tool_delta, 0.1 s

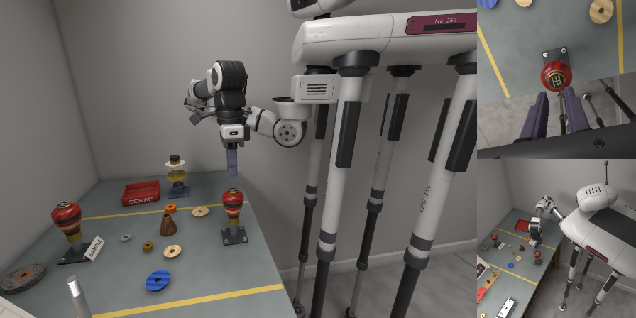R -21 209 512, 0 100 0, -16 0 99, 22. Base. Camera 421, -1 33 94, 100 2 0

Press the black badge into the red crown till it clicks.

R500501471500499500540 B500500500
